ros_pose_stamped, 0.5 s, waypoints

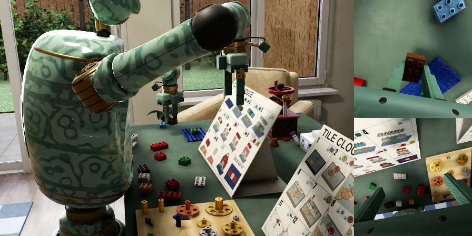R 450 -119 300, 0 0 -100, 0 -100 0, 110. L 342 488 69, -1 0 -100, 87 50 0, 30. Base. Camera 145 -1202 560, 13 95 -27, 99 -14 -4
right_pose: {position: {x: 0.4502, y: -0.1186, z: 0.2999}, orientation: {x: 1.000, y: 0.000, z: -0.001, w: 0.000}}
right_gripper: {position: 0.1100}
left_pose: {position: {x: 0.3420, y: 0.4879, z: 0.0686}, orientation: {x: -0.501, y: -0.865, z: 0.001, w: 0.003}}
left_gripper: {position: 0.0304}
base: {forward: 0.0000, left: 0.0000, turn_left: 0.000}

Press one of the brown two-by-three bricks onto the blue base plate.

right_pose: {position: {x: 0.4504, y: -0.1187, z: 0.2997}, orientation: {x: 1.000, y: 0.000, z: -0.001, w: 0.000}}
left_pose: {position: {x: 0.3506, y: 0.4601, z: 0.0871}, orientation: {x: -0.488, y: -0.873, z: 0.000, w: 0.006}}
left_gripper: {position: 0.0002}
